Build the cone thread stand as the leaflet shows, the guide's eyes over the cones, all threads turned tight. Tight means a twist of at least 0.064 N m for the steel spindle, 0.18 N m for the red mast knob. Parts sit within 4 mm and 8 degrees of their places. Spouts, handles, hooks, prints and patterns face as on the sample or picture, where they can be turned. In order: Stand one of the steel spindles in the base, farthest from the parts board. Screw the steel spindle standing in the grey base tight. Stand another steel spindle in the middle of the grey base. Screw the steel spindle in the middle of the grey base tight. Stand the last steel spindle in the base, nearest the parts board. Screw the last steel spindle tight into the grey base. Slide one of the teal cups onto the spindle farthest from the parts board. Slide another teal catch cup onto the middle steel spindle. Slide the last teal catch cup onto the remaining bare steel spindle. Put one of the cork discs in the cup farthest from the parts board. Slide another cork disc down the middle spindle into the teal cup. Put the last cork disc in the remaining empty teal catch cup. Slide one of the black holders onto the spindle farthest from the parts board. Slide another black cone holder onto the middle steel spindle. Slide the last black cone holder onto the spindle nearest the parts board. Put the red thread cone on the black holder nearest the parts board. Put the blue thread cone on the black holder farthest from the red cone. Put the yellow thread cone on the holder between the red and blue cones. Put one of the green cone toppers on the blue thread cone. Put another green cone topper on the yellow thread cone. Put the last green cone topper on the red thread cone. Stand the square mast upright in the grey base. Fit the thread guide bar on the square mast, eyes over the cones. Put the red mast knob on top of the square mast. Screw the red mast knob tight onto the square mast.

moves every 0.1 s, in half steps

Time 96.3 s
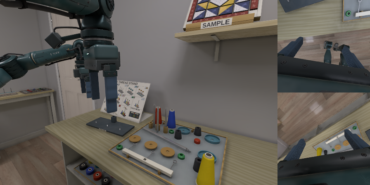C513 R477526327500600500447501585110e455486257 L435539407500600500554500416110e364504395

hold
R500496500 L500496500
R500488500e500486500 L500486500e500486500
R500474500e500472500 L500474500e500472500
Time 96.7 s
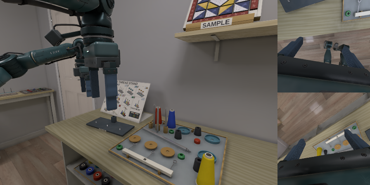C513 R477524327500600499447501585110e455485257 L435537407500600500554500416110e364503395

R500462500e500462500 L500462500e500462500
R500452500e499460502 L500452500e501458498
R500450500e499458502 L500450500e501456498
R500452500e499458502 L500452500e501456498
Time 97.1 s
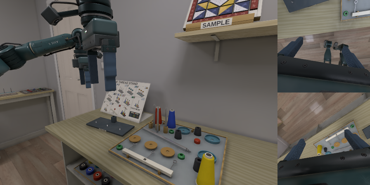C513 R477514327500600500447501585110e455476257 L435527407500600500554500416110e365494395

R500456500e500458500 L500456500e500458500
R500460500e500458500 L500458500e500458500
R500460500e500458500 L500460500e500458500
R500458500e500458500 L500460500e500458500
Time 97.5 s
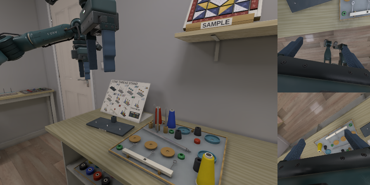C513 R477504327500600499447501585110e454467257 L435517407500600500554500416110e365485394

R500458500e500458500 L500460500e500458500
R500462500e501458498 L500460500e499460502
R500462500e501458498 L500460500e499460502
R500458500e500458500 L500460500e500458500
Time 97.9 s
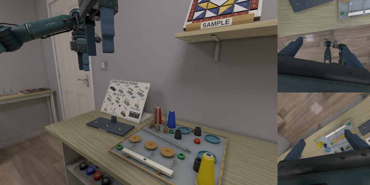C513 R477496327500600499447501585110e455458257 L435509407500600500554500416110e365476395

R500458500e500458500 L500458500e500458500
R500460500e500458500 L500460500e500458500
R500470500e503460497 L500470500e497462503
R500482500e503470497 L500482500e497474503
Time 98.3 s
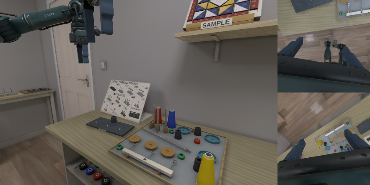C513 R477488327500600500447501585110e455449257 L435501407500600500554500416110e364467395

hold
hold
hold
hold
hold
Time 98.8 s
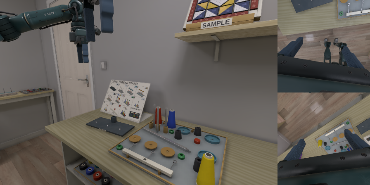C513 R477488327500600500447501585110e455447257 L435501407500600500554500416110e364466395

B501500502
B504500508
B510501519
B517501531
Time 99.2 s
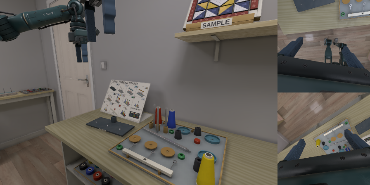C513 R477488332501600500444500583110e457447260 L432500411500600500557500418110e363466396

B522501542
B527502551
B532503559
B536503566
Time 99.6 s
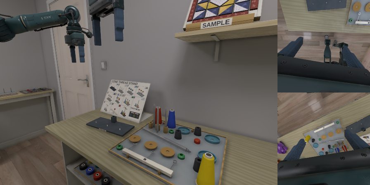C513 R477488356501600500431501573110e467447280 L419500427500600500569500428110e354466400

B538504572
B540504576
B541505579
B541505579
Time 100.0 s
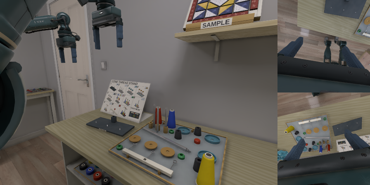C513 R469488390501600500416501555110e477447312 L397501445500600500584500446110e340466404

B541504578
B539504574
B537504570
B533503564
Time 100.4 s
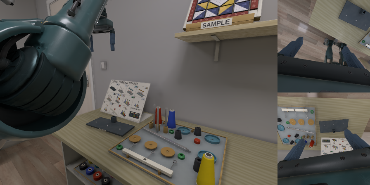C513 R454488419501600500406501535110e479447346 L372501458500600500594500466110e325466405

B529502556
B525502547
B520502537
B514501527
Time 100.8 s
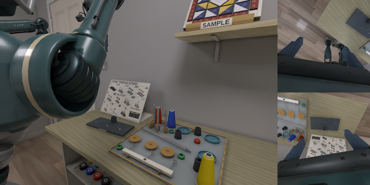C513 R442488435501600500403501522110e476447368 L355501462500600500598500478110e315466403

B508500516
hold
hold
hold
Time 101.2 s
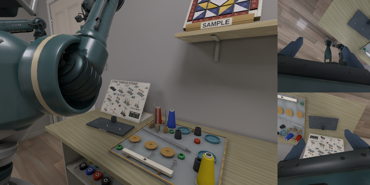C513 R441488437501600500402501521110e476447372 L354501462500600500598500480110e313466403

hold
hold
R510502501500506500500
R521504503500512500500
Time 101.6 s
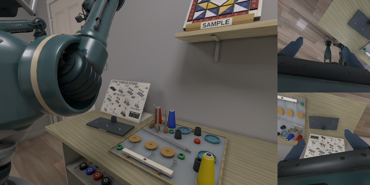C513 R442488437501600500403501524110e476447372 L353501462500600500598500480110e313466403

R533510505500518500500
R544518507500524500500
R554530508500532500500e542510497
R562538509500536500500e551516499
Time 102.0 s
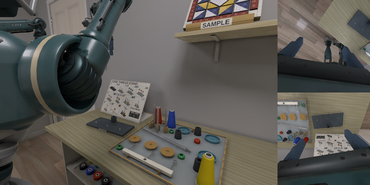C513 R452493438501600500410501543110e482448371 L353501462500600500598500480110e313466403

R563544510500536500500e555522500
R564548508500536500460e554526499
R564554508500536500460e555530500
R566556510500536500460e552532501
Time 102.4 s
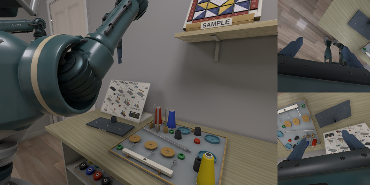C513 R466504440501600500424501565094e494454371 L353501462500600500598500480110e313466403

R565558511502536501460e554536502
R563560510500536500460e550538501
R563560510500536500460e548542502
R563560510500536500460e544542501
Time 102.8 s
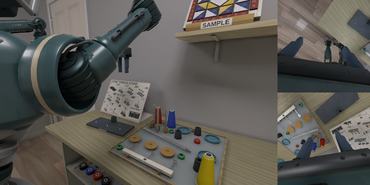C513 R480517442500600500445500583058e505462372 L353501462500600500598500480110e313466403

R563562510500536500468e543546500
R564564508500538500500e537542500
R566564510500538500500e535542499
R565564511500536500500e533544499
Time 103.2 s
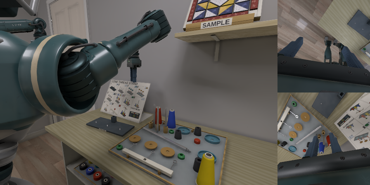C513 R494531444500600500470500595031e513471372 L353500462500600500598500480110e313466403

R563564510500536500500
R563564510500536500500
R563562510500536500500e523546501
R564564508501536498500
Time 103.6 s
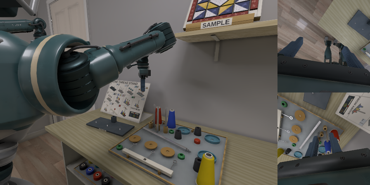C513 R507545446500600499497501600031e519481372 L353501462500600500598500480110e313466403

R566564510500536500500
R563558510500536500500
R556552509500532500500
R550542507500528500500
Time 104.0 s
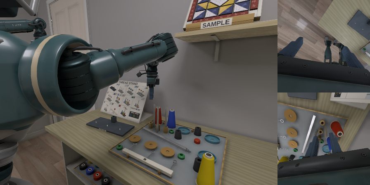C513 R520557448500600499522501598031e521488374 L353501462500600500598500480110e313466403

R537530506501522498500
R524518503501514498500
R511508502
R504502501500502500500
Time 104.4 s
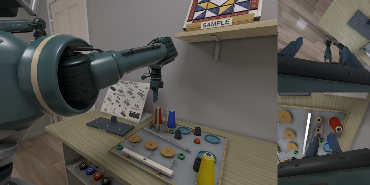C513 R525561448500600500531500595031e521491375 L353501462500600500598500480110e313466403

hold
hold
R497516495
R494534492
R497554492
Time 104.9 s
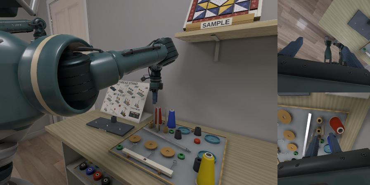C513 R524564447500600500531500595031e522493374 L353501462500600500598500480110e313466403

R498562496
R498556499
R499542502
R500526503
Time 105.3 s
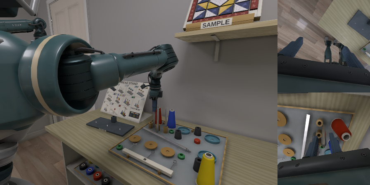C513 R524576447500600500531500595031e522498376 L353501462500600500598500480110e313466403

R500514500
hold
hold
R500500500
R500500500500500500469
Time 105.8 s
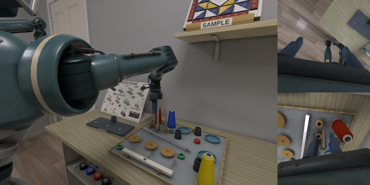C513 R524578447500600500531500595031e522499376 L353501462500600500598500480110e313466403

hold
hold
hold
hold
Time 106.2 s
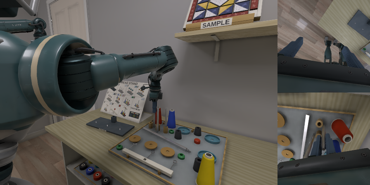C513 R524578447500600500531500595012e522499376 L353501462500600500598500480110e313466403

hold
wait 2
R500488500
R500474500
R500454500
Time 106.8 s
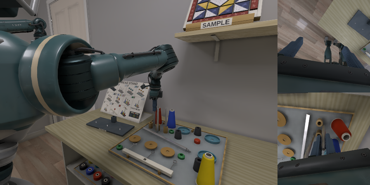C513 R524574447500600500531500595012e522498375 L353501462500600500598500480110e313466403

R497440500
R479430503500498500500
R455430506498496499500
R427444511498492499500
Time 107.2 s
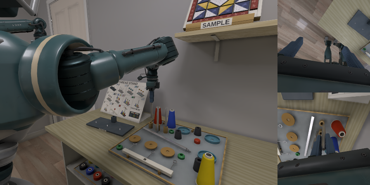C513 R518560448501600499529500596012e521491374 L353501462500600500598500480110e313466403

R406462516500490500500
R395478517502490501500
R393486516500492500500e464482529
R393492516499490502500e457482534
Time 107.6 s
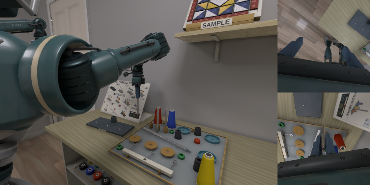C513 R495555452501600500522500598012e515487379 L353501462500600500598500480110e313466403

R392498517499490502500
R394502519502490501500
R392506517502490501500
R393510516500490500500
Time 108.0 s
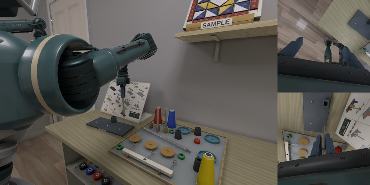C513 R472556456500600500514500599012e504486388 L353501462500600500598500480110e313466403

R395514517500490500500
R395518517502490501500
R395522517502490501500
R398530517500492500500e423518534
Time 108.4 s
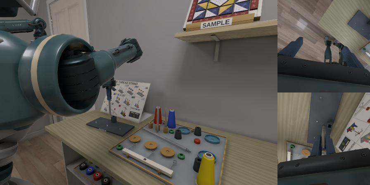C513 R449561459500600500507500600012e490489396 L353501462500600500598500480110e313466403

R400534517500492500500
R413536514502492501500
R429538512502492501500
R450532509
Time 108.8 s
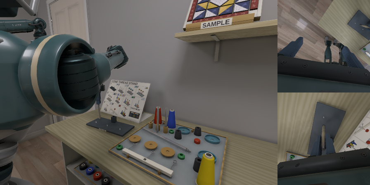C513 R432569462500600500501500600012e475495402 L353501462500600500598500480110e313466403

R466524505500498500500
R485512502500498500500
hold
hold
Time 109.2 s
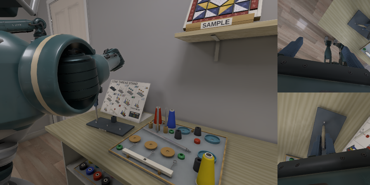C513 R429571463500600500500500600012e470498403 L353501462500600500598500480110e313466403

hold
hold
R492500503
R485504508
R486508507499500502500
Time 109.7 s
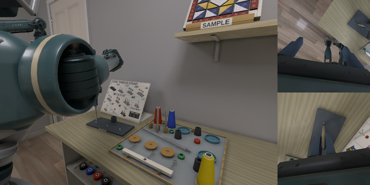C513 R427572464500600500500500600012e468499403 L353501462500600500598500480110e313466403

R495508503
R500504500
R500502500
hold
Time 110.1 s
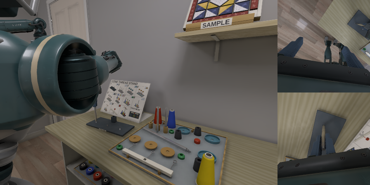C513 R426573464499600500500500600012e467500403 L353501462500600500598500480110e313466403

hold
R500504500
R500510500
R500512500
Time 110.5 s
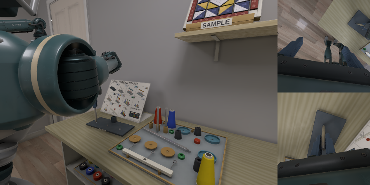C513 R426574464499600500500500600012e467501403 L353501462500600500598500480110e313466403

R500512500
hold
hold
hold
hold
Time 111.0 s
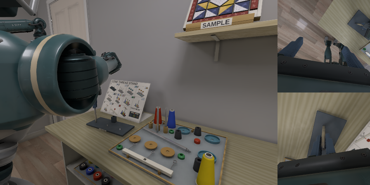C513 R426575464499600500500500600012e467501403 L353501462500600500598500480110e313466403

R503506500498544499500
R503506500498588499500
R503506500498606499500
R503506500497608500500
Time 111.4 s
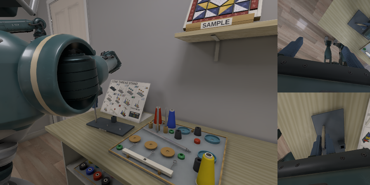C513 R426575464499600501557500582012e467500403 L353501462500600500598500480110e313466403

R503506500497608500500e493490499
R503506500497608500500
R503506500496606502500
R503506500496606502500
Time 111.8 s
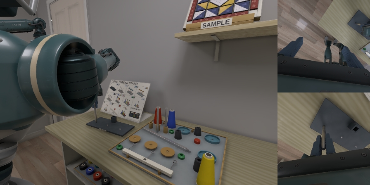C513 R426575464500600502598500518012e465498403 L353501462500600500598500480110e313466403

R503506500496608502500
R503506500495608503500e500506500
R503506500495608503500
R504506501496608505500e507510501
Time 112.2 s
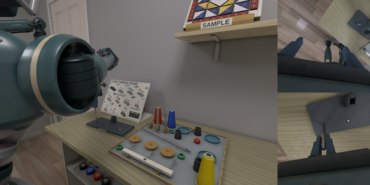C513 R426575464501600501582500443012e464497403 L353501462500600500598500480110e313466403

R504506501497608503500
R504506501497608503500
R504504501499608502500e507506501
R504504501499608502500
